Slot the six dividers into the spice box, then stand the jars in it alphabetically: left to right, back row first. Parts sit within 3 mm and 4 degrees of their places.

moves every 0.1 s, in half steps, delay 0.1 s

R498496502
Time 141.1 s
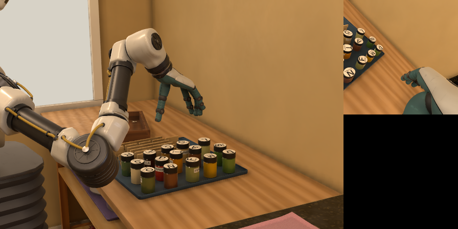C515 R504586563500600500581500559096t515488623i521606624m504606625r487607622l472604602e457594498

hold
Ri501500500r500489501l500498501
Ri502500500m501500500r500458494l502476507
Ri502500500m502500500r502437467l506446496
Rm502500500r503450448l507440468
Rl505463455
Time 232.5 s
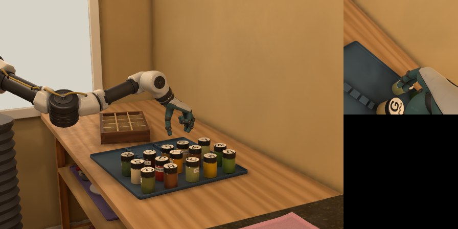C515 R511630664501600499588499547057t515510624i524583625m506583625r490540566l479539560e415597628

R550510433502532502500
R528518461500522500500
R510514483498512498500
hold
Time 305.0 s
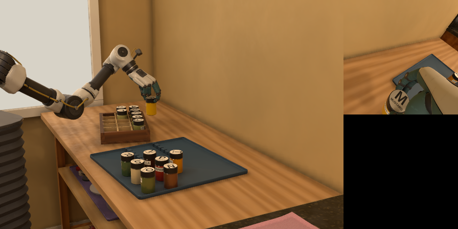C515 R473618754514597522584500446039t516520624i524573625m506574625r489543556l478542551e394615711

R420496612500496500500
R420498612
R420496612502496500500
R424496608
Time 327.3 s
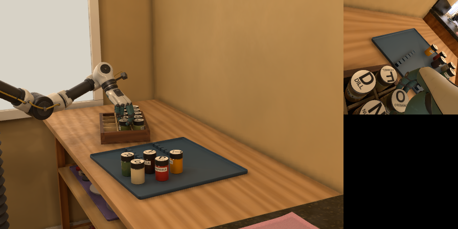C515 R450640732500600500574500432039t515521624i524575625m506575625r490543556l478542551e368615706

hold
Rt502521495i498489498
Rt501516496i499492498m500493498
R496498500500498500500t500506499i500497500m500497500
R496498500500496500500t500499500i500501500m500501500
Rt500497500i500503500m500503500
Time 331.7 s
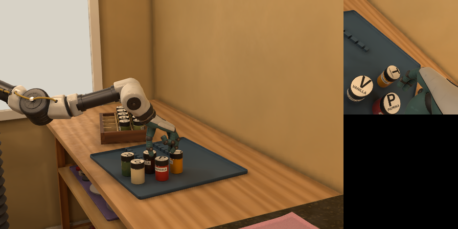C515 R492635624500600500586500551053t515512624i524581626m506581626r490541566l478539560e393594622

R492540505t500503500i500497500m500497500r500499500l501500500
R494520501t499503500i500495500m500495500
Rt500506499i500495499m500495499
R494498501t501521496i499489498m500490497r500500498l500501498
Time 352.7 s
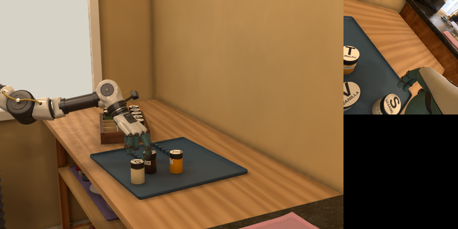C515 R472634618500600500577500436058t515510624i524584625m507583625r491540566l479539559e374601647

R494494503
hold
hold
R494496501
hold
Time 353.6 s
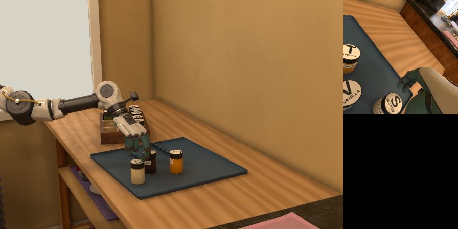C515 R472638618500600500577500436049t515516624i524580625m506580625r490540566l479539559e373602647

R496520502t500503500i500495500
R496506500t500497501i500496501m500501501r500500501
Rt500504500i500498500m500498500
Rt501518497i499492499m500492498r500500498l501500498
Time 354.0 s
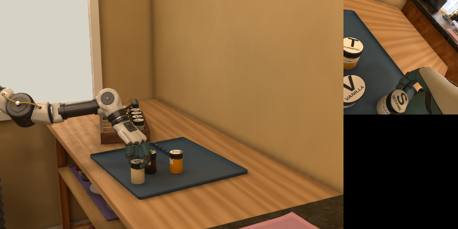C515 R472641618500600500577500436043t515518624i524575626m506577625r490540566l478540559e373603647

Rt503531491i498486496m499485495r500500497
Rt503533489i498483496m499485495l501500497
R494490501t503532490i498482496m499483495r500500497
R494470503t502529491i499483496m500484496r500500497l500500498
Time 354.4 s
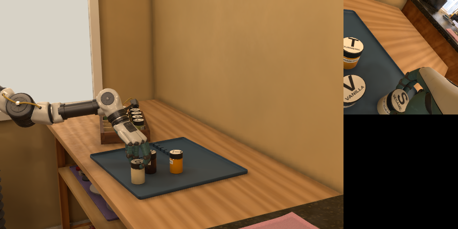C515 R472641618500600500577500436037t515522624i523574625m505574625r490540563l479540556e373603647

R493446507500500500500t502526492i499484496m500486496l500500498
R487422529t501522494i499488498m501489497r500500497l500500498
R479410556t501517496i499491499m500491498l500501498
R470420587t501514497i499493499m500493498r500501497l500501498
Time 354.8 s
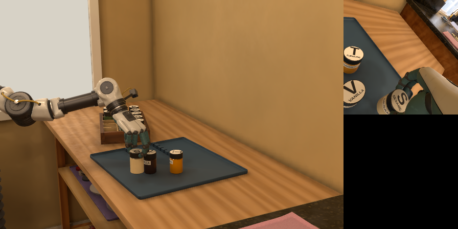C515 R471629624500600500577500436038t515521624i524574626m506574625r490540559l478540554e372602645

R464436608t501512498i499494499m500494499l500501498
R461458620502502502500t501510499m500495499r500501498l500501498
R460468626t501511498r500501499
R460478630t501512498i499493499m500494499
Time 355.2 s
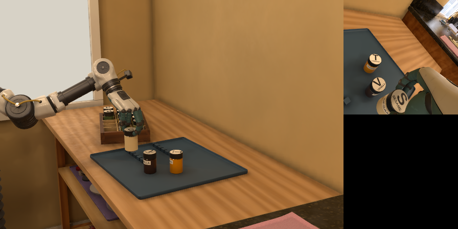C515 R464619646500600500576500436039t515520625i524574626m506574625r490541557l478542551e372607650

R460484630r500502499
R460490630500502500500t501514497m500493498
R460494630
R460496628t501513498m500494498
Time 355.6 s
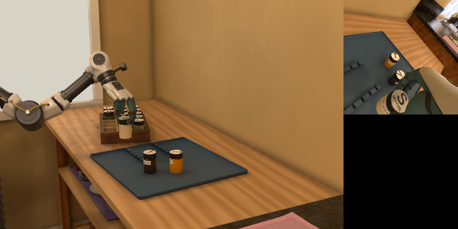C515 R456618672501600500576499435039t515520624i524574626m506574626r490543556l478542551e373615669

R460496628
R460496628500502502500
R460496628
R460496628
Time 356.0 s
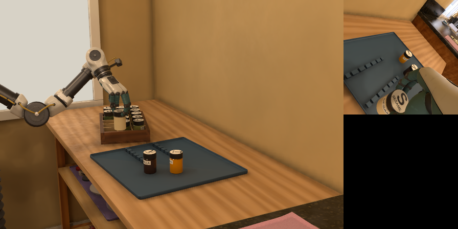C515 R449618698500600500575500434039t515520625i524574626m506574625r490543556l478542551e370619694

R460496628
R462494626
R462496626500502500500
R460496626
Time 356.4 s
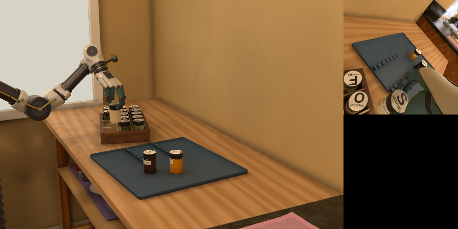C515 R441618724500600500575500434039t515520625i524574626m506574625r490543556l478542551e363617716

R460496626
R462496626
R463498622502502500500
R469500599
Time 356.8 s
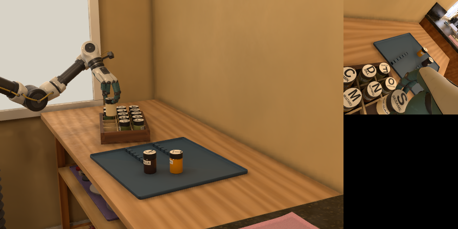C515 R433618752500600500574500433039t515520625i524574626m506574625r490543556l478542551e355610733

R477504571
R485504538t501512498
hold
hold
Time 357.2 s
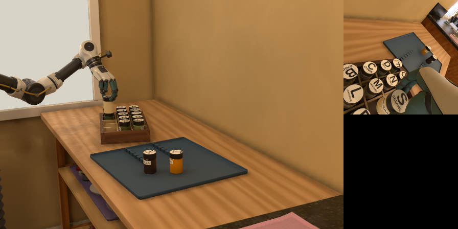C515 R431619759500600500574500432039t515520625i524574626m506574625r490543556l478542551e353607737

hold
hold
hold
R498496500
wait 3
R498526498
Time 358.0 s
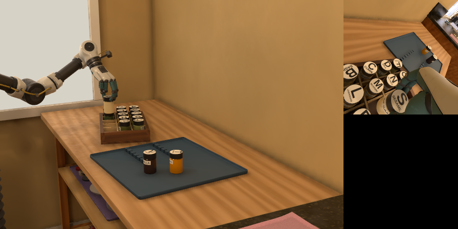C515 R431619759500600500574500433039t515520625i524574626m506574625r490543556l478542551e353607737

R498556498
R498582498
R498580500
R496566500
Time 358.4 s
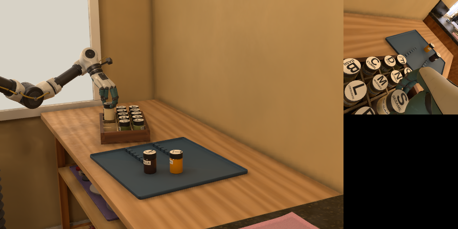C515 R432631759500600500574500433039t515520625i524574626m506574625r490543556l478542551e350614735

R496542500
R496518500
hold
Rt500513497
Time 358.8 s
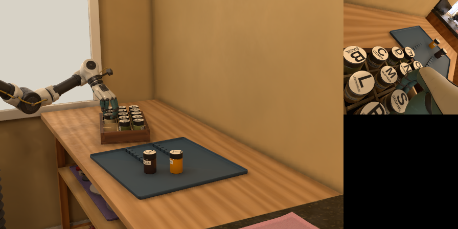C515 R431639759500600500574500433039t515520625i524574626m506574625r490543556l478542551e348616734

R498498500
hold
Rt500507499i499497499m500497499
R498498500500498500500t501500500i500501500m500499500
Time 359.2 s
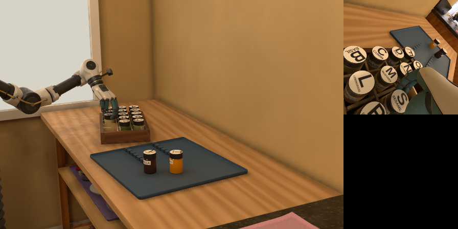C515 R431640759500600500574500433039t515519624i524574626m506574625r490543556l478542551e349616734

Rt500498500i500502500m500502500
R498496500t500496500i500504500m500504500
R498482498t500491500i500510500m500510500r500499502l500499501
R498460496i500508500m500508500r500497503l500500503
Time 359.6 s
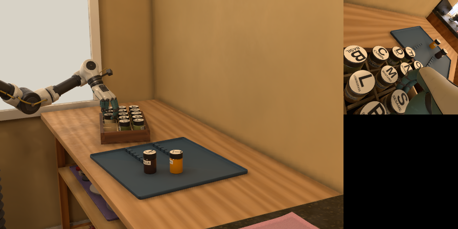C515 R431639759500600500574500433049t515514624i524579626m506579625r490543556l478541551e349616734

R504448478502500498500t500495500r500498506l501498505
R515456448502502496500t500499500m500501500r500499504l501499503
R528472415504502496500r500500503l501498503
R536486390504504496500r500500502l501499503
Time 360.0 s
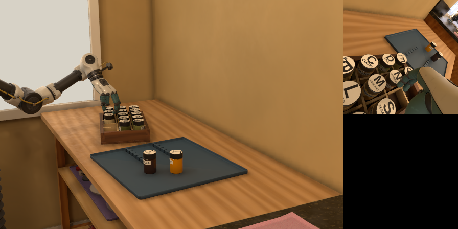C515 R435631749502600502574500433059t515510624i524584626m506584625r490540562l479540556e352617730

R541492378506504495500r500500502
R542496373506504495500r500500502l500500502
R542496375506504495500r500500502
R540496376504504496500r500500502l500500501
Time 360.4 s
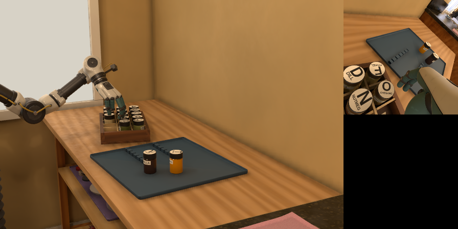C515 R445631721505600506572501430059t515510624i524584626m506584625r490540565l479539559e360623712

R540496376503504494500
R542494373503504494500
R542496375505504493500
R542494375505504493500
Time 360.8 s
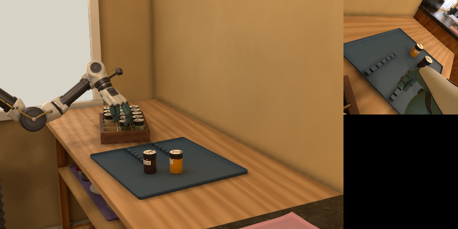C515 R453631699509599509570500429059t515510624i524584626m506584625r490540566l479539559e366625689

R540496376505504493500
R542494373503504494500
R540496376504504496500
R540496376504504496500
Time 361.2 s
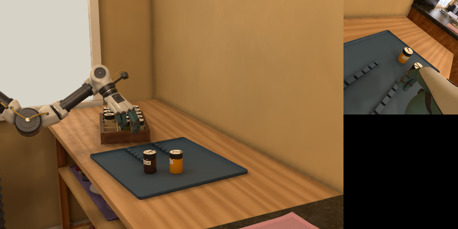C515 R462631674512599512568500427059t515510624i524584626m506584625r490540566l479539559e369620666

R542496375505504493500
R540496376505504493500
R540494374505504493500
R540494376503504494500
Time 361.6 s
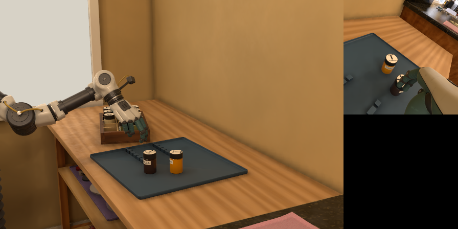C515 R471631648516598515567501425059t515510624i524584626m506584625r490540566l479539559e370610650

R538496390503504494500
R528496413501504494500
R517496444
R506496475
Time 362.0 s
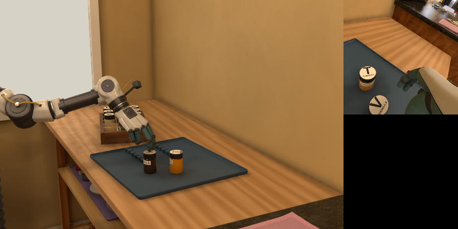C515 R478631630519597517565501424059t515510624i524584626m506584625r490540566l479539559e373603647

R500496496500500498500
hold
hold
hold
B499495504
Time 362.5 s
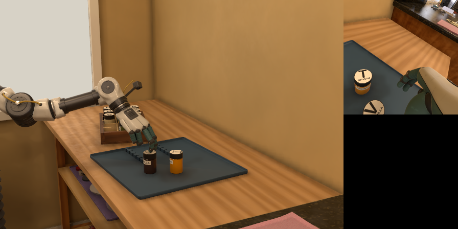C515 R478631629520597517565500424059t515510624i524584626m506584625r490540566l479539559e373603647

B497486511
B495477519
R499502494 B493469526
B492463530
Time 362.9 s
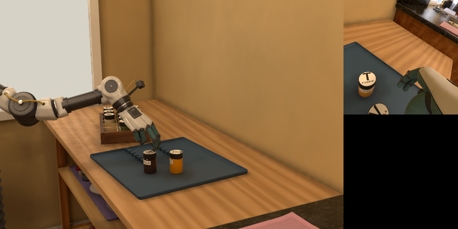C515 R484631631519597518568500426059t515510624i524584626m506584625r490540566l479539559e379603644

B492460532
B492461532
B493464530
B494470525
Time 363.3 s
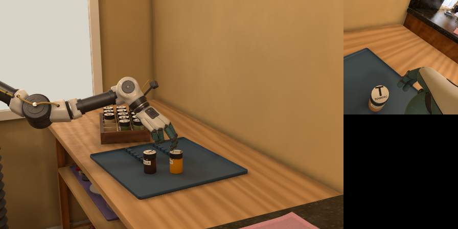C515 R498631635517597520574500433059t515510624i524584626m506584625r490540566l479539559e392603640

B495478519
B497488511
hold
hold
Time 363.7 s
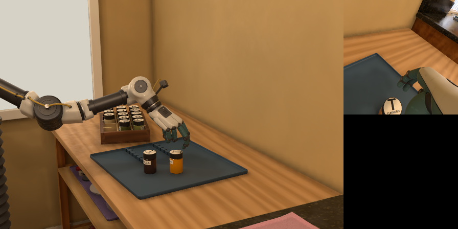C515 R505631639516597520577500437059t515510624i524584626m506584625r490540566l479539559e397603638

hold
hold
hold
hold
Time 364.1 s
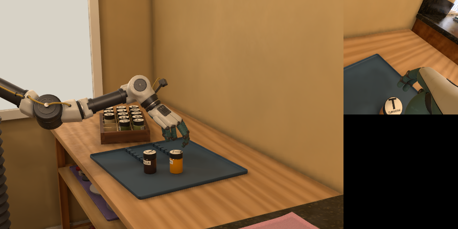C515 R504631640517597520577500437059t515510624i524584626m506584625r490540566l479539559e397603638

hold
R494494501
hold
hold
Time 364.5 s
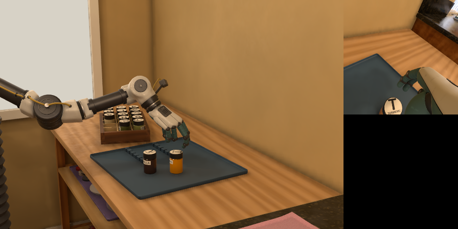C515 R504631639517597520577500437059t515510624i524584626m506584625r490540566l479539559e397603638

R494528501t500505500i500495500m500495500
R492558503t500503500
R492560503t501510499r500500499l500500499
R496530500t500504500i500496500m500496500r499500500l500501500
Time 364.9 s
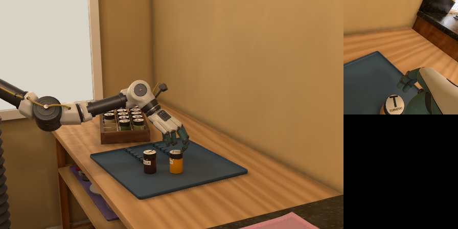C515 R504639640516597520577500437051t515513624i524580626m506580625r490540566l479539559e396606638

R496506498t500504500i500495500m500495500l500500501
Rt500503500i500495500m500495500r500500501l500500501
R496496500i500495500m500495500
R496496500t500504499m500498499
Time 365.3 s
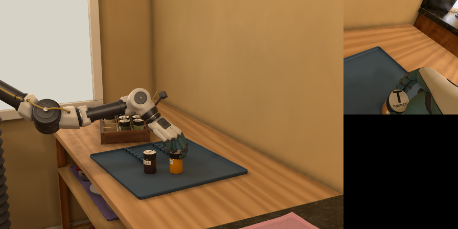C515 R504641640517597520577500437042t515518624i524575626m506575625r490540566l478539560e395607638

Rt501518496i499491498m500492497r500500498l501500498
R496492500t502531491i498486496m500487495r500500497l501500497
R494470501t503533490i498484496m500485495r500500497
R491444507i498484496m500484495r500500497l501500497
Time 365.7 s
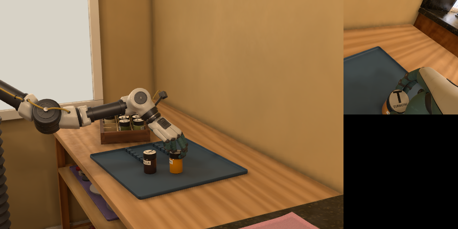C515 R504640640516597520577500437038t515520624i524573625m506573624r490540563l479539557e395607638

R477416528t503530491m500485495r500500497
R459408552t503528493i498486497m500486497r500500497l500500498
R441418580t502524494i498488497m500489497r500500497l500500498
R429436599500502500500t502521496i499490498m499490498l500500498
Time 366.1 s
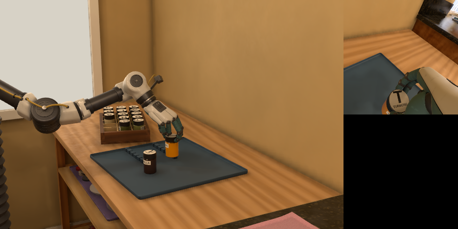C515 R497624649517596520577499437038t515520624i524573625m506574625r490540560l479539555e395605635

R422458612t502516497i499491499m500492498r500501497l500501498
R420470614t502513498i499493499m500493499l500501498
R421480616t501511498i499494499m500494499
R419486618500502502500t501510499i499495499m500495499r499501499l500501499
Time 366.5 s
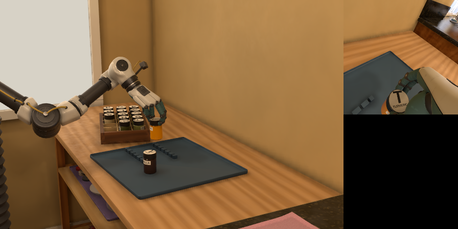C515 R482618671518596520577499436039t515519624i524573626m506574626r490541557l479540552e393614644

R419492618
R419494618t501512498r500501499l500501499
R419496618i499494499m500495498r500502499l500501499
R419496616502502500500
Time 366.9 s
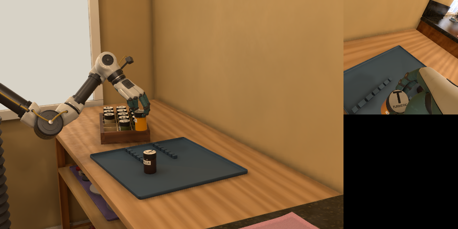C515 R466618695517597519576499435039t515519625i524573626m506574626r490542556l478541551e387623669

R419496618t501512498m500494498
R420496614500502500500t501514497i499493498
R419496616t501515497m500493498
R420496614t501516497i499492499
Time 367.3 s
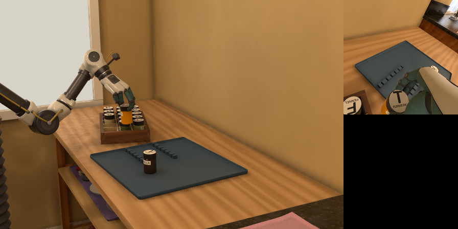C515 R451618718518596519575499434039t515519624i524573625m506574625r490543556l478542551e374626694

R420496614500502502500t501518496i499491498m500492497
R424496608t501520495i499490498m500491497
R436500590t501519496m500491498
R454506567
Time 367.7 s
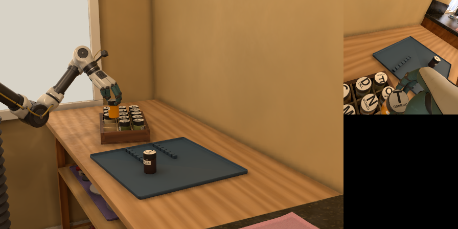C515 R436618740517597519574500433038t515520624i524573625m506573625r490543556l478542551e359623713

R475504535
hold
Rt501517496i499491498
hold
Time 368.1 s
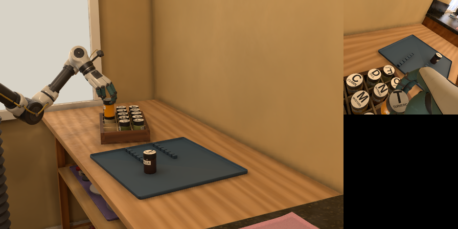C515 R433619744517597519574500433038t515520624i524573625m506573625r490543556l478542551e356622715

Rt501516497i499492499m500492498
R498512498m500493498
R498540496498500502500
R500568496
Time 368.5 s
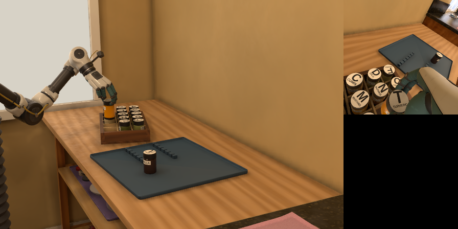C515 R433625744516597519574500433039t515519624i524573626m506573625r490543556l478542551e355624714

R500582498t501515497
R498574500
R496554500t501514497i499493498m500494498
R496530500
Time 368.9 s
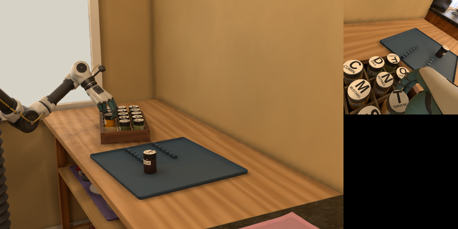C515 R433638744516597518574501433039t515519624i524573626m506573625r490543556l478542551e351630709

hold
Rt501517497i498492499m500492498
R498498500498500500500t502522495i498489498m500490497
Rt502524494i498488498m500489497
Rt502523494
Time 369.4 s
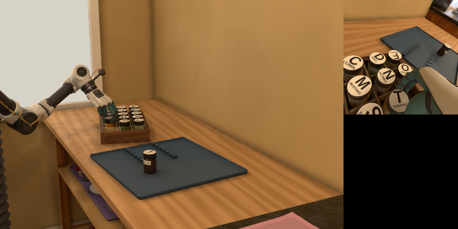C515 R434640744516597518574500433038t516520624i524573625m506573625r490543556l478542551e351630709

Rt501517496i499491498m500492498
Rt500506499i500497499m500497499
R496498498500498500500t500499500i500501500m500501500
Rt500497500i500503500m500503500
R498492500t500495500i500505500m500505500
